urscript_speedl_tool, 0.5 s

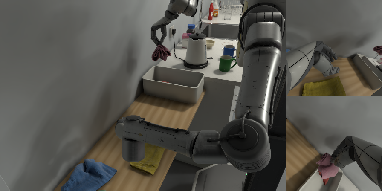R 65 432 1213, 4 100 0, -98 4 18, 0, tips 18 46 132, 20 61 136, 5 58 134, -12 54 132. L -72 606 734, 42 44 80, 89 0 -46, 27, tips 15 -29 134, 25 -72 135, 6 -72 135, -11 -72 131. Camera 818, -3 54 84, 100 6 0

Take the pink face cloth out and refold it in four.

speedl(in_tool([0.127, 0.038, -0.033, -0.05, 0.01, 0.00]), a=5) # right
rq_move(255) # right
set_thumb([0.000, 0.000, 0.000]) # right
set_index([0.000, 0.000, 0.000]) # right
set_middle([0.000, 0.000, 0.000]) # right
set_ring([0.000, 0.000, 0.000]) # right
speedl(in_tool([0.000, 0.000, 0.000, 0.00, 0.00, 0.00]), a=5) # left
rq_move(190) # left
set_thumb([0.000, 0.000, 0.000]) # left
set_index([0.000, 0.000, 0.000]) # left
set_middle([0.000, 0.000, 0.000]) # left
set_ring([0.000, 0.000, 0.000]) # left
